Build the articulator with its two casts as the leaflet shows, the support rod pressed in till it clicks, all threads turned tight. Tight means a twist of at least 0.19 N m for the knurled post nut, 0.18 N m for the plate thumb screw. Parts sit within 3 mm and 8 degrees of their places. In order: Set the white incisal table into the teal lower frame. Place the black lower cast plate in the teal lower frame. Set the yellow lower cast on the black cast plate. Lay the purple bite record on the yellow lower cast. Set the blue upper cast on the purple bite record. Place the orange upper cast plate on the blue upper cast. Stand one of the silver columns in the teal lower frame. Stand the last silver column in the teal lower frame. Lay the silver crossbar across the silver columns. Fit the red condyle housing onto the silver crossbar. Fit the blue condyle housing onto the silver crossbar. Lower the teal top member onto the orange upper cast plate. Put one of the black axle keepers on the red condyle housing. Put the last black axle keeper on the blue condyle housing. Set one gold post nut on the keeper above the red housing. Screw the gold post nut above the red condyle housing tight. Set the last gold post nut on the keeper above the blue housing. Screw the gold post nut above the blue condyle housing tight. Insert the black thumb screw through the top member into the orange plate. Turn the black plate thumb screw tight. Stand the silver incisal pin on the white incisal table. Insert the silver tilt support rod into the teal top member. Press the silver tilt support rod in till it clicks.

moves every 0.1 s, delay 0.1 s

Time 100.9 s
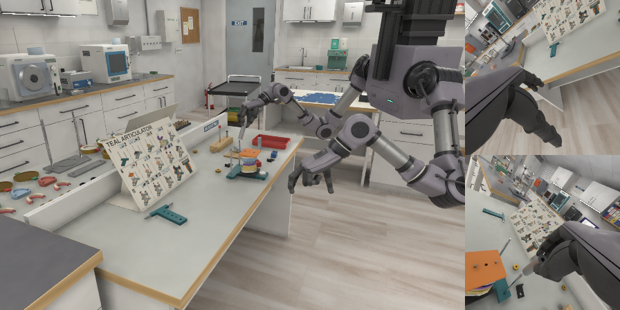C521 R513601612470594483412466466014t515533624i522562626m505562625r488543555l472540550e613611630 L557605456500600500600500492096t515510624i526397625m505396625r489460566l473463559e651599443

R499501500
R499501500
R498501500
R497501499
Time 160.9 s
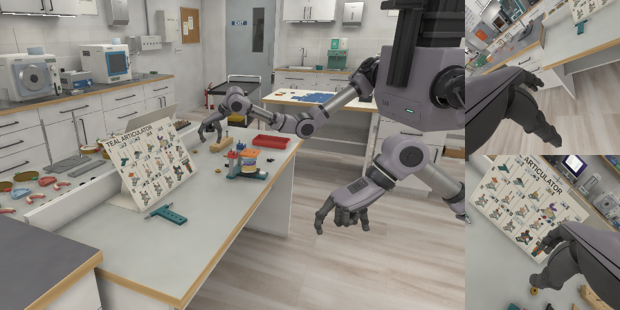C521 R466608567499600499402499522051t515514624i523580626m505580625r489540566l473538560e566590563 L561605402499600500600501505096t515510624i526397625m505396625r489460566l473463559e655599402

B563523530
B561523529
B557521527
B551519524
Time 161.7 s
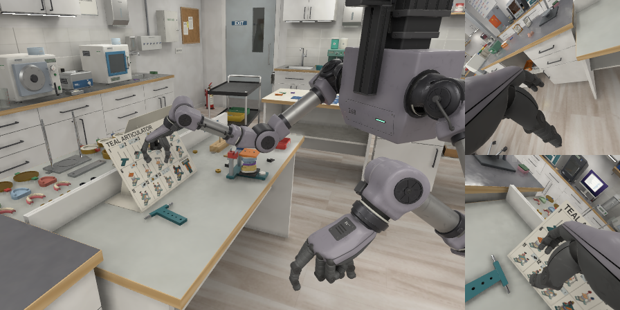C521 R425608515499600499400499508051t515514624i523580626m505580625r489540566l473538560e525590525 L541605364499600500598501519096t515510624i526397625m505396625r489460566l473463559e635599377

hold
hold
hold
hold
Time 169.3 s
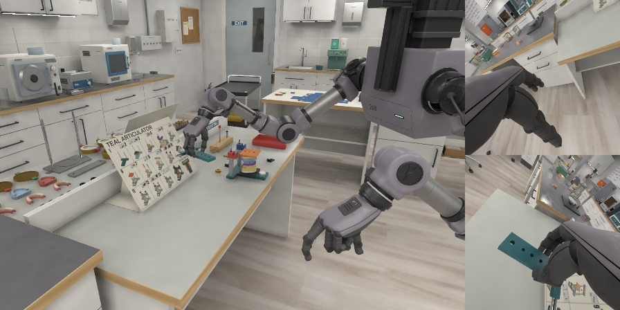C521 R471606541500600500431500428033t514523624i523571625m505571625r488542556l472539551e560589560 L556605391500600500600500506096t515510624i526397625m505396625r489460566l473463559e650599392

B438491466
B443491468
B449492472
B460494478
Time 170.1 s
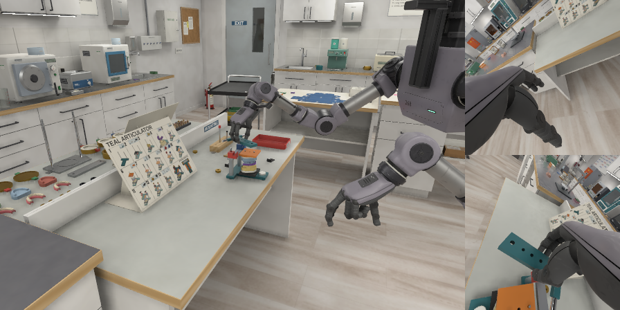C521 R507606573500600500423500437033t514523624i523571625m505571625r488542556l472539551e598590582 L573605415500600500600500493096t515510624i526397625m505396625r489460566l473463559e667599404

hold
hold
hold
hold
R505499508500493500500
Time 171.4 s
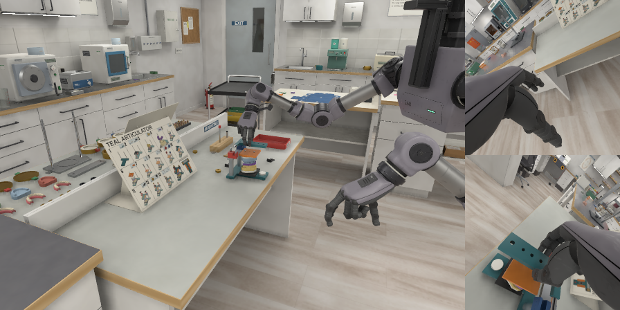C521 R518618590500600500466500406033t514523624i523571625m505571625r488542556l472539551e600587598 L573605415500600500600500494096t515510624i526397625m505396625r489460566l473463559e667599404

hold
hold
hold
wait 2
Rt503519495r500501500l500501499
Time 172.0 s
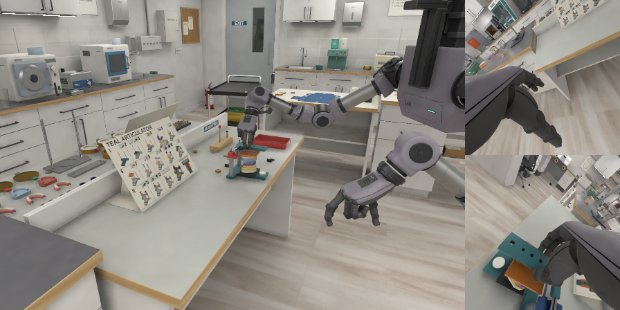C521 R518620590500600500466500406033t514523624i523571625m505571625r488542556l472539551e600587598 L573605415500600500600500494096t515510624i526397625m505396625r489460566l473463559e667599404

R499499500
hold
hold
hold
R500502499501499500500
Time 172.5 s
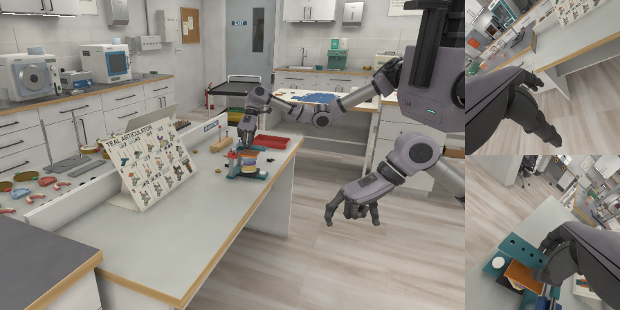C521 R517620590500600500465500406033t515523624i523571625m505571625r488543556l472540550e600587597 L573605415500600500600500494096t515510624i526397625m505396625r489460566l473463559e667599404

R500505499502499500500
R500506499
R500504500
R500502500
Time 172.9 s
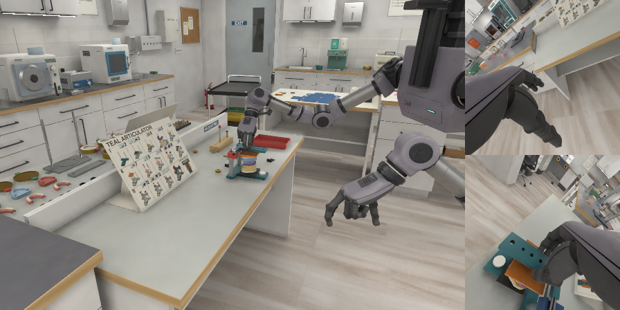C521 R517622590500600502466502406033t515523624i523571625m505571625r488543556l472540550e600587596 L573605415500600500600500494096t515510624i526397625m505396625r489460566l473463559e667599404

R501501500
R501501500
R500502500
R499503500
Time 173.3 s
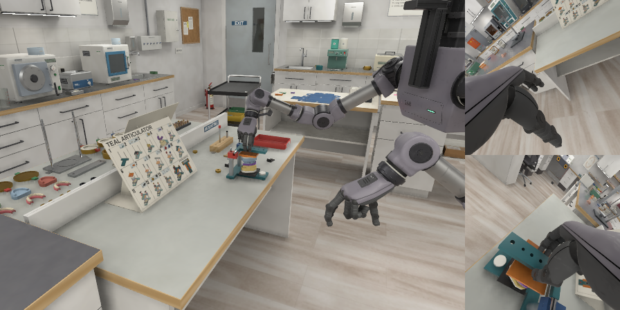C521 R518623590500600502466502406033t515523624i523571625m505571625r488543556l472540550e600588596 L573605415500600500600500494096t515510624i526397625m505396625r489460566l473463559e667599404

R500504500
R500503500
R500503500
hold
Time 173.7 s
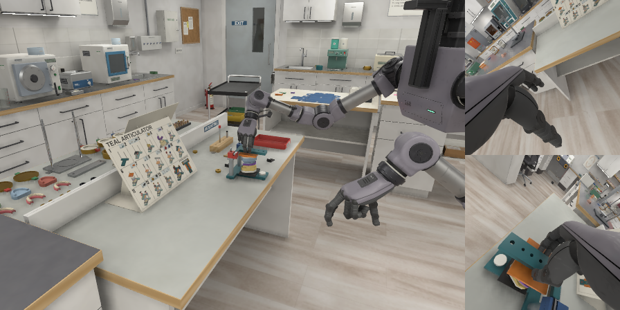C521 R518624590500600502466502406033t515523624i523571625m505571625r488543556l472540550e600588596 L573605415500600500600500494096t515510624i526397625m505396625r489460566l473463559e667599404

hold
R500501500t501515496i499492498m500493498
Rt500505499i500497499m500498499
Rt500499500i500501500m500501500
hold
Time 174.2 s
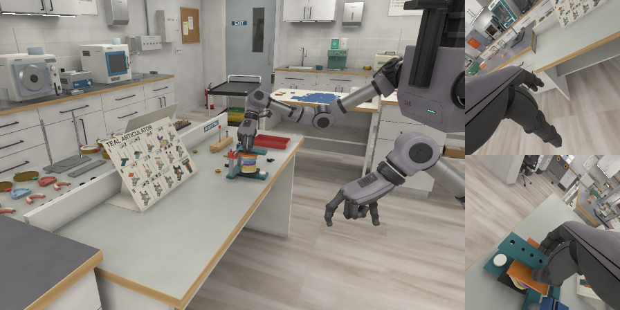C521 R517624590500600502466502406037t515521624i523572625m505573625r488543556l472540550e600588596 L573605415500600500600500494096t515510624i526397625m505396625r489460566l473463559e667599404

Ri500501500m500501500
Rt500499500i500502500m500501500
Rt500498500i500504500m500503500
Rt500493500i501508500m500507500r500499503l500499502
Ri501509500r500499505l501498505
Rt500496500i501508500m500503500r500499505l501498506
Rr500499506l500498506
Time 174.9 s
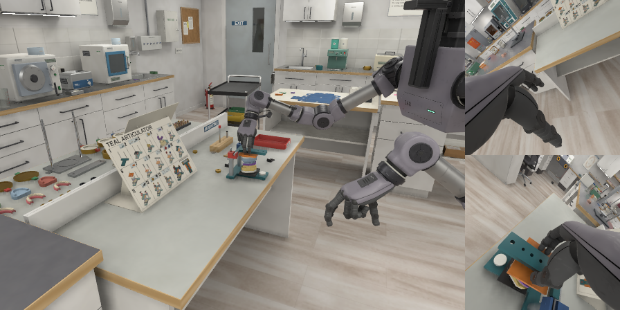C521 R518624590500600502466502406050t515515624i524580625m505579625r488542560l473538555e600588596 L573605415500600500600500494096t515510624i526397625m505396625r489460566l473463559e667599404

Rr500499505l500499504
R500499500i500502501r500499504
R500492500i500501501m500500501
R500485500i500499501r500499501l500500501
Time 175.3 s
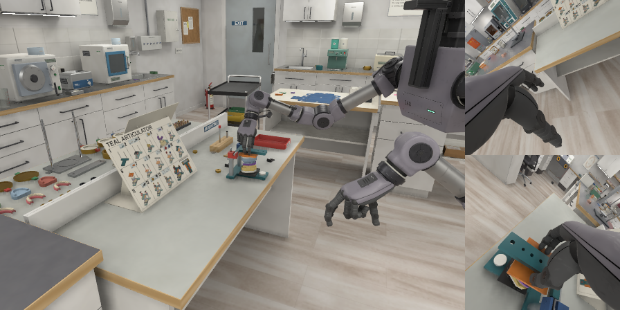C521 R518624590500600502466502406051t515515624i524583625m505579625r489541565l473537559e600588596 L573605415500600500600500494096t515510624i526397625m505396625r489460566l473463559e667599404

R500482500i500497500
R500484500i500497500
R500490500
hold
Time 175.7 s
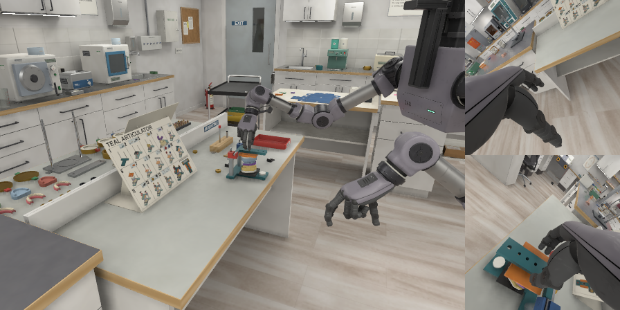C521 R518617590499600502466502406050t515515624i523580626m505579626r489540566l473537559e599586597 L573605415500600500600500494096t515510624i526397625m505396625r489460566l473463559e667599404

hold
R500500500
hold
Rt500497501i500503501m500496498
Rt500489501i501512501m500479487
Rt500480500i502520500m500467468
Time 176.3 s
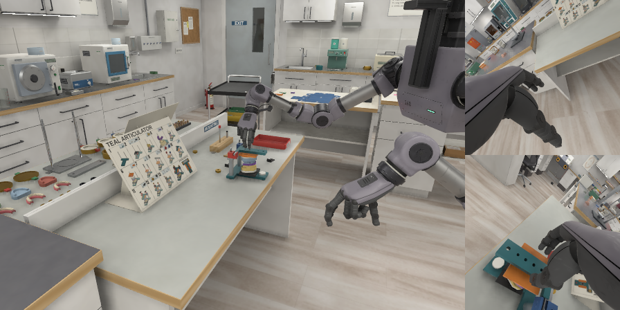C521 R518617590500600502466502406051t515513625i524582626m505576624r489540566l473537559e599586597 L573605415500600500600500494096t515510624i526397625m505396625r489460566l473463559e667599404

Rt500478498i502521498m500472458
Rt500483498m500485466
Rm500496480
Rm500499491
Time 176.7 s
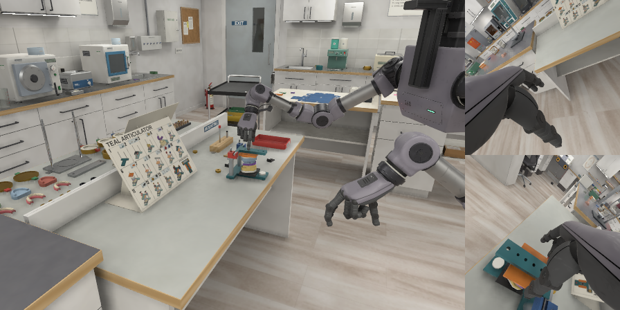C521 R518617590500600502466502406070t515488623i526604625m505543579r489540566l473537559e599586597 L573605415500600500600500494096t515510624i526397625m505396625r489460566l473463559e667599404

hold
R501499501500501500500t501504501i500498500
R503493504500505500500t500508502i499495501
R506487509500511500500t500511502i499492501
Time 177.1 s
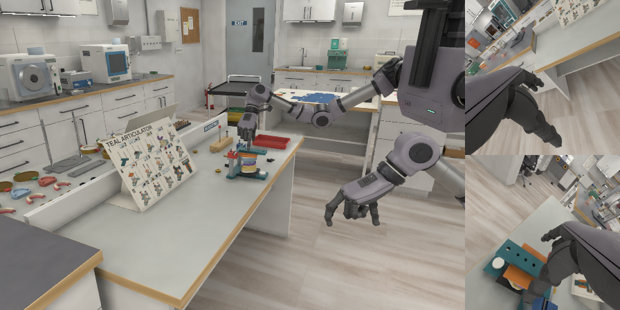C521 R518617590500600502465502406069t515489623i526603625m505543575r489540566l473537559e600587598 L573605415500600500600500494096t515510624i526397625m505396625r489460566l473463559e667599404

R511489518500520500500t500512501i499491501
R517497524500529500500t500509500i499490500
R520501528500534500500i499489495
R521501529499535500500t500502496i499490491
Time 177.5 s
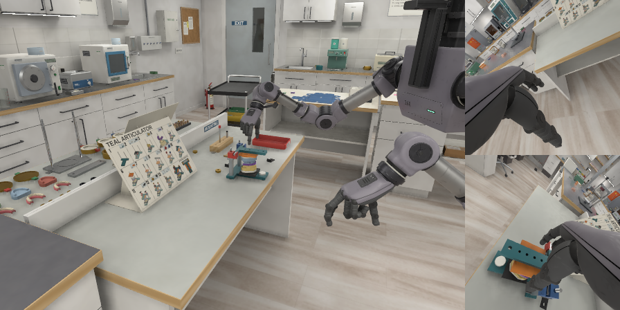C521 R524613600501600503432502427047t515504625i524589625m505543575r489540566l473537559e613594609 L573605415500600500600500493096t515510624i526397625m505396625r489460566l473463559e667599403

R520500529499536501500t500505492i499491487
R520500529500536501500t500508488i499492488
R520500528500535500500t500510486i499491492
R520500529499535500500t500510490i500496496
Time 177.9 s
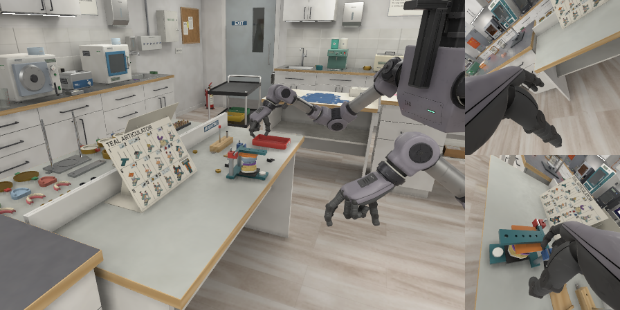C521 R531613610501600502407501464035t515511616i524578611m505543575r489540566l473537559e629596622 L573605415500600500600500493096t515510624i526397625m505396625r489460566l473463559e667599403

R520500529499536501500t500504495i500497499
R520500529500535501500t500504498i500498500
R520501529500536500500i500499500
R520502529499535500500t500506499i500497499m500500499l500500499
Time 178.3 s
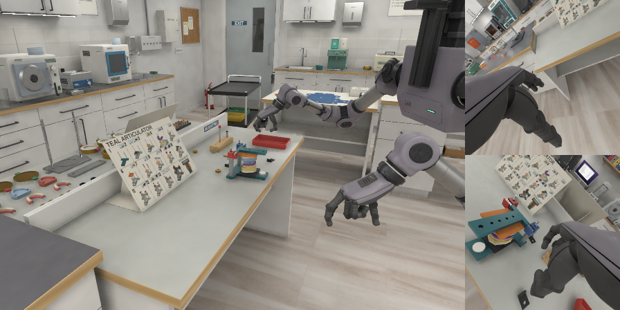C521 R541613624500600501402500521024t515519608i523573609m505543575r489540566l473537559e641595630 L573605415500600500600500493096t515510624i526397625m505396625r489460566l473463559e667599403

R520506528499535500500t500501500i500499500l500501500
R520514528500535500500t500502500i500497500
R516528524500530500500t500499501i500501501l500500501
R513540519500523500500m500500501
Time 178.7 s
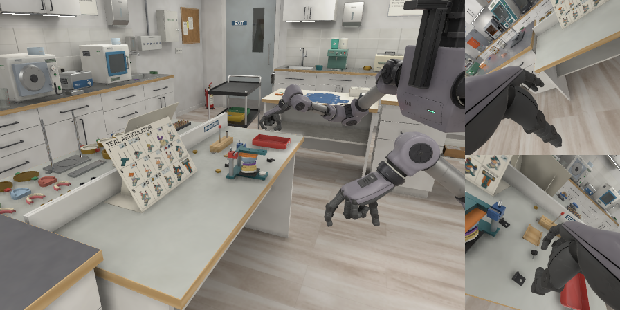C521 R548617635500600500420500560021t515521608i523571609m505543574r489540566l473538559e646596630 L573605415500600500600500494096t515510624i526397625m505396625r489460566l473463559e667599404

R508542510500513500500
R503538503
R500535500
R500534500
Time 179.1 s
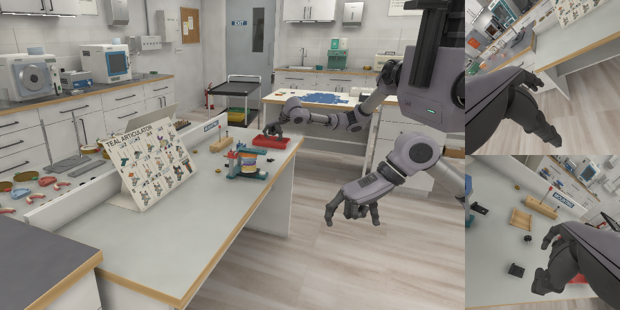C521 R550633639500600500431500572022t515520609i523573610m505543575r489540566l473538560e649603623 L573605415500600500600500494096t515510624i526397625m505396625r489460566l473463559e667599404

R500532500
R500533500
R500531499
R500527499
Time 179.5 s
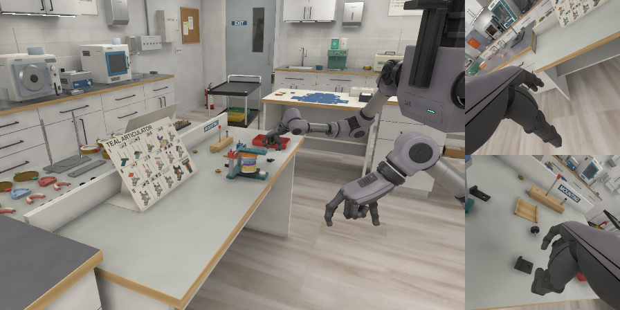C521 R551647638500600500431500572022t515520609i523573610m505543575r489540566l473538560e650607616 L573605415500600500600500494096t515510624i526397625m505396625r489460566l473463559e667599404

R500516500
hold
hold
hold
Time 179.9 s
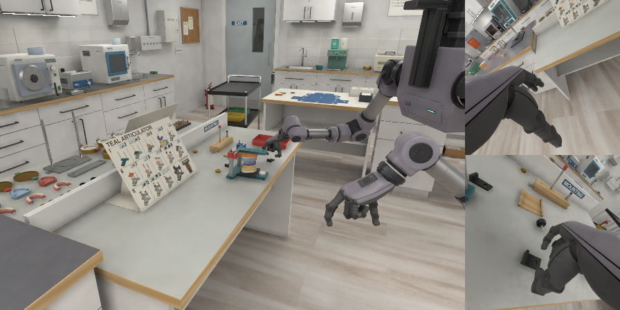C521 R551653638500600500431500572022t515520609i523573610m505543575r489540566l473538560e650609615 L573605415500600500600500494096t515510624i526397625m505396625r489460566l473463559e667599404

R500508500
R500515501
R500517500
R500514500
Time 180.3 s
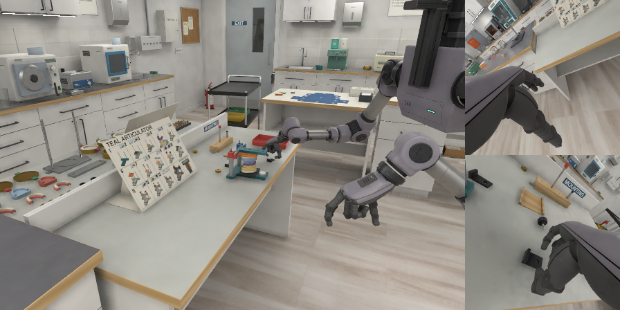C521 R551658639500600500431500572022t515520609i523573610m505543575r489540566l473538560e650610613 L573605415500600500600500494096t515510624i526397625m505396625r489460566l473463559e667599404

R500508500
R500503500
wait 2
Rt500504500i500497500
Rt500506500i499495500
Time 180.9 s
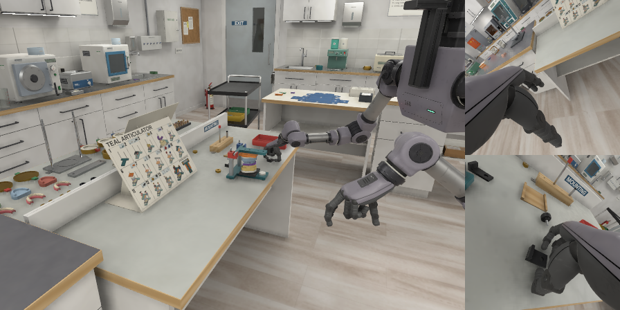C521 R550659639499600500431500572022t515520608i523572609m505543575r489540566l473538560e650610612 L573605415500600500600500494096t515510624i526397625m505396625r489460566l473463559e667599404

hold
Rt500503500i499495500
Ri499495500
hold
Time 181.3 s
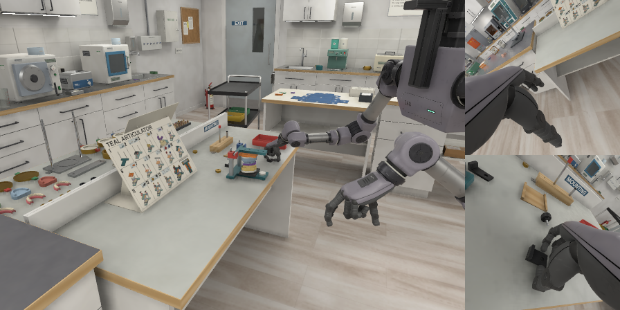C521 R550659639500600500431500572014t515526608i523566609m505543575r489540566l473538560e650610612 L573605415500600500600500494096t515510624i526397625m505396625r489460566l473463559e667599404

Rt500502500i499495500
Rt500503500i500498500
Rt500500499i500499499m500500499l500500499
Rt501502499i500497498m500500497r500500498l500500498
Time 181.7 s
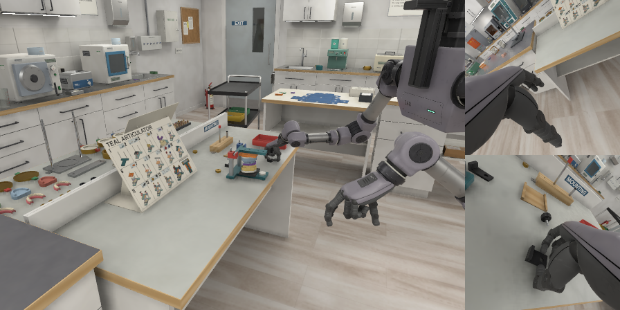C521 R550659639500600500431500572012t515526608i522563609m505543574r489540566l473538559e650610612 L573605415500600500600500494096t515510624i526397625m505396625r489460566l473463559e667599404

Rr500500497l500500497
Rt501504499i500496499m500500497
Rm500500497r500500497l500500498
Ri500496499m500500497l500500498
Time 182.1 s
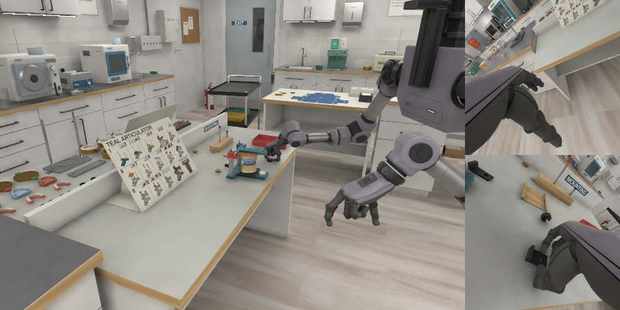C521 R550659639500600500431500572011t516527608i522563609m505543570r489540562l473538557e650610612 L573605415500600500600500494096t515510624i526397625m505396625r489460566l473463559e667599404

Rm500500497r500501498
R500496500l500501498
R500487500
R500476501
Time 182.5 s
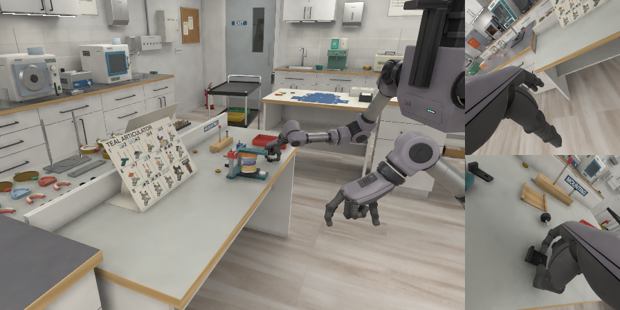C521 R551657638500600500431500572011t516527608i522562609m505543568r489541561l473538554e650610613 L573605415500600500600500494096t515510624i526397625m505396625r489460566l473463559e667599404

R500465501t500505499i499494498m500501498r500501498l500501499
R500459500
R499458500500500499500t500507498i499493497m500500497r500501497l500501498
R499463500
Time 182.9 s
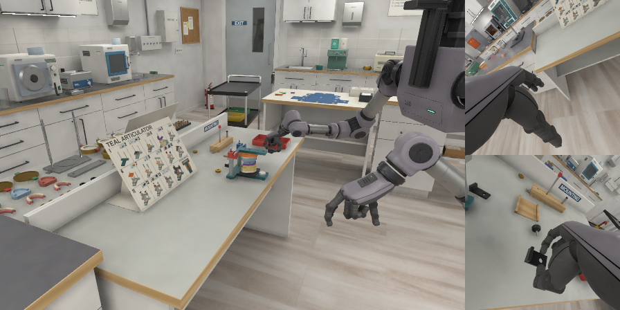C521 R551642639500600500431500572011t515527609i522562610m505544566r488542558l472539553e650605620 L573605415500600500600500494096t515510624i526397625m505396625r489460566l473463559e667599404

R500472500t501509497i499493497m500501498r500501498l500501498
R500483500
R500493500
hold
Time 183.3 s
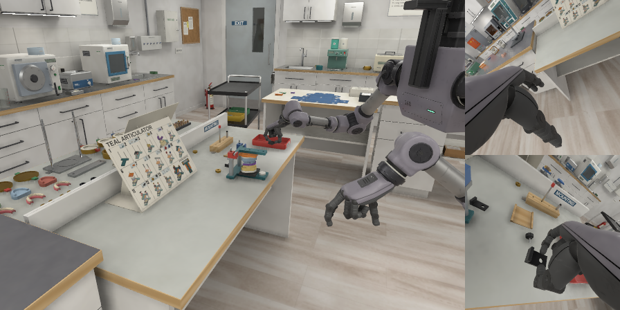C521 R550633639500600500431500572011t515527609i522562610m505545564r488543557l472540551e649602623 L573605415500600500600500494096t515510624i526397625m505396625r489460566l473463559e667599404

hold
hold
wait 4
B500497502
B499488508
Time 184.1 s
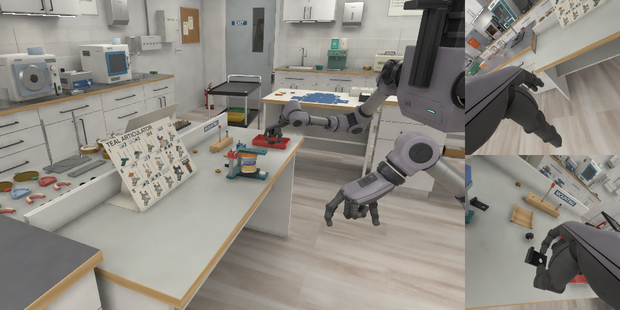C521 R550634639500600500431500572011t515527609i522562610m505545564r488543557l472540551e648602624 L573605415500600500600500494096t515510624i526397625m505396625r489460566l473463559e667599404

R500500501 B497474516
B496460525
B495449532
B494442537
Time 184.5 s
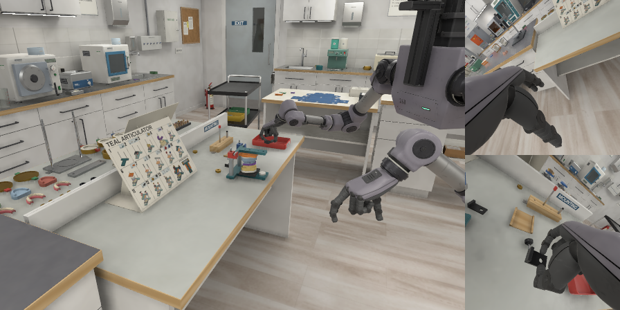C521 R542634645500600500426500568011t515527609i522562610m505545564r488543557l472540551e641602636 L580605423500600500600500500096t515510624i526397625m505396625r489460566l473463559e674599418

B494438539
B494435541
B495438539
B495443536
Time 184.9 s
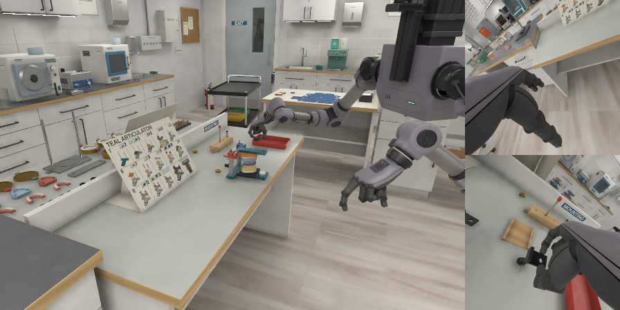C521 R527634655500600500419500559011t515527609i522562610m505545564r488543557l472540551e627602657 L590605439499600500599501512096t515510624i526397625m505396625r489460566l473463559e685599445

B495452531
B496462525
B498475516
B499489507
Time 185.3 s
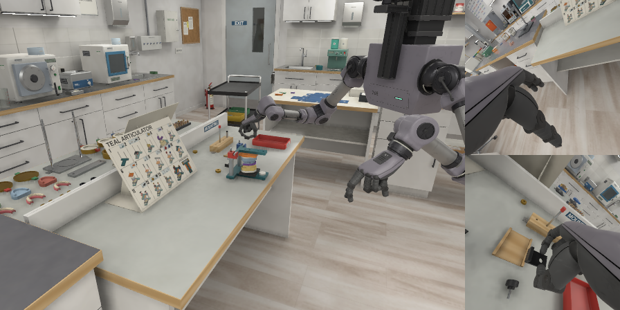C521 R517634660500600500415500552011t515527609i522562610m505545564r488543557l472540551e616602670 L596605450499600500598501519096t515510624i526397625m505396625r489460566l473463559e690599462

hold
hold
hold
hold
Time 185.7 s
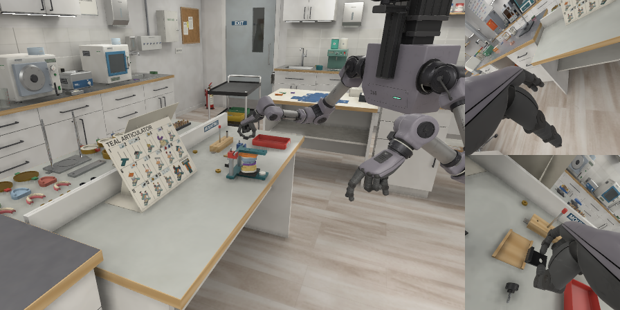C521 R517634660500600500415500552011t515527609i522562610m505545564r488543557l472540551e616602670 L596605449500600500598500519096t515510624i526397625m505396625r489460566l473463559e690599462

hold
R500491500
R500480500
R499467499500499500500
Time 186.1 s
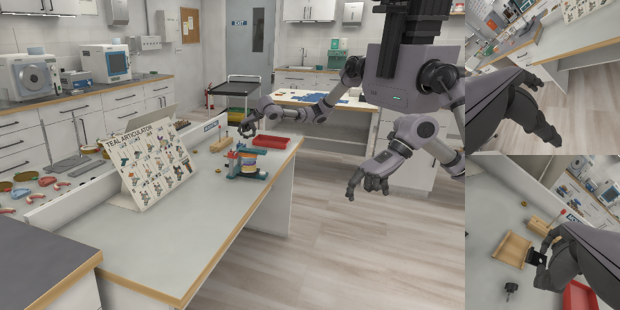C521 R517630660500600500415500552011t515527609i522562610m505545564r488543557l472540551e615601672 L596605449500600500598500519096t515510624i526397625m505396625r489460566l473463559e690599463

R499462495500497500500
R495463483499490502500
R492471471499482504500
R490484462499477505500
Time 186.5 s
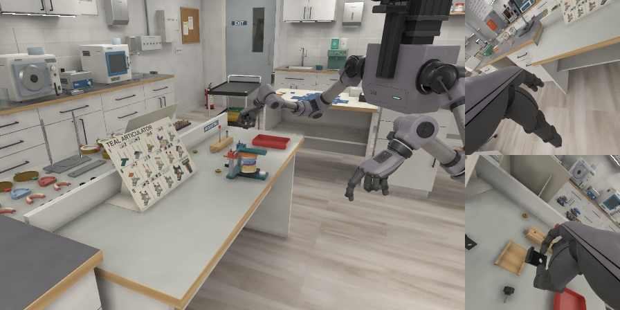C521 R515615653497600499408498539011t515527609i522562610m505545564r488543557l472540551e610597674 L596605449500600500598500519096t515510624i526397625m505396625r489460566l473463559e690599463

R489495460498476505500
R488499459498475505500
R488500460498475505500
R489501460498475505500
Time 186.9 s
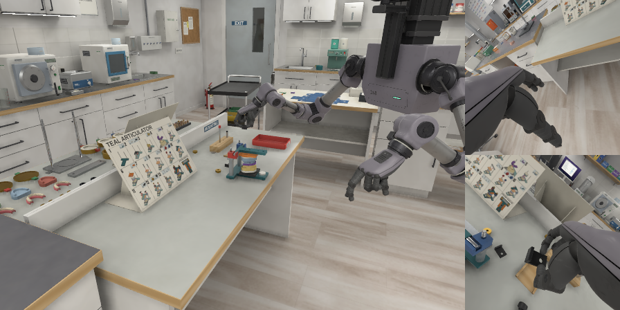C521 R510614636491600495400492505011t515527609i522562610m505545564r488543557l472540551e608602666 L596605449500600500598500519096t515510624i526397625m505396625r489460566l473463559e690599463

R489500460498475506500
R489500459498474506500
R489500460498475505500
R488500461498476505500
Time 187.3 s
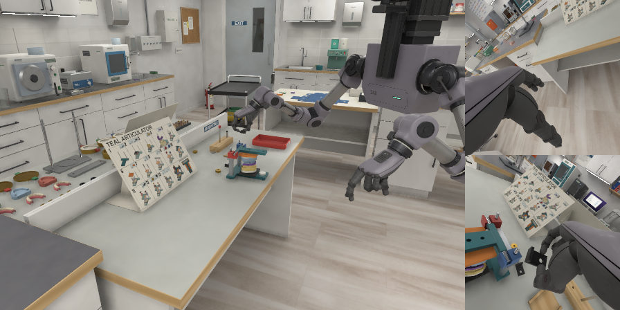C521 R506614619487598489406484469011t515527609i522562610m505545564r488543557l472540551e604605656 L596605449500600500598500519096t515510624i526397625m505396625r489460566l473463559e690599463

R488500461498476505500
R489500461498475505500
R488500460498474506500
R488501460498475506500
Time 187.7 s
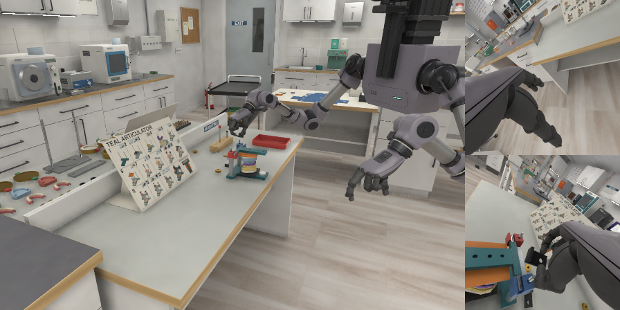C521 R500614600485597480428475435011t515527609i522562610m505545564r488543557l472540551e597605645 L596605449500600500598500519096t515510624i526397625m505396625r489460566l473463559e690599463

R488501460498476505500
R489502462498477505500
R489504466499478505500
R493510477499485503500
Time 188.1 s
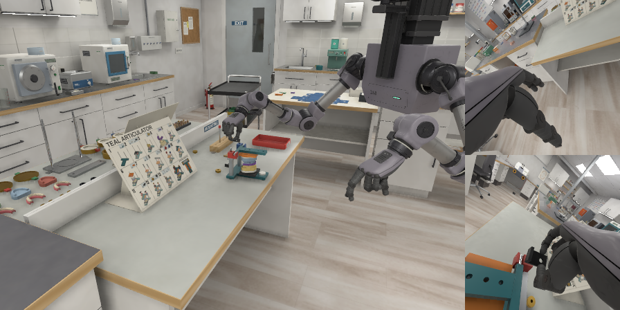C521 R496615586486595474451470418011t515527609i522562610m505545564r488543557l472540551e588601633 L596605449500600500598500519096t515510624i526397625m505396625r489460566l473463559e690599463

R497514489499493501500
R500512498500498500500
hold
hold
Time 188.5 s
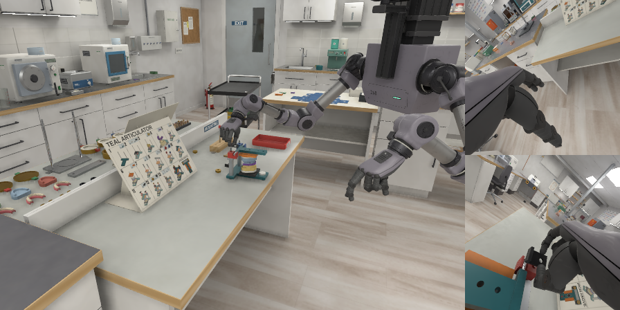C521 R495619582487595472457469415011t515527609i522562610m505545564r488543557l472540551e587600631 L596605449500600500598500519096t515510624i526397625m505396625r489460566l473463559e690599463

hold
hold
hold
R500500500503503501500t502508497i499492496m500500499r500500499l500500499
R501500501505505501500
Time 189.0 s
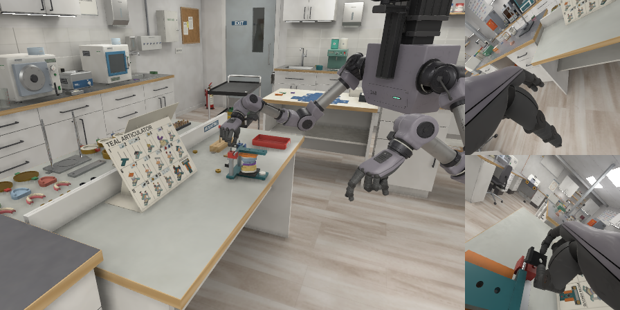C521 R495619583485596475455471416011t515527609i522562610m505545563r488543556l472540551e587600630 L596605449500600500598500519096t515510624i526397625m505396625r489460566l473463559e690599463

R501501500
R499501500
R498501498
R499500497
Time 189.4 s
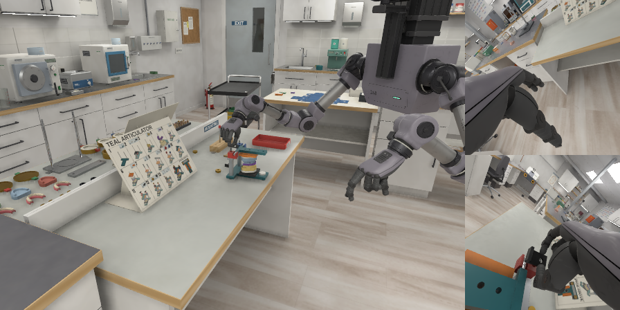C521 R495620583485596477454472416011t515527609i522562610m505545563r488543556l472540550e588601629 L596605449500600500598500519096t515510624i526397625m505396625r489460566l473463559e690599463

R499501498501500500500
R499502499503500499500
R499502498507500496500
R499502498512500493500
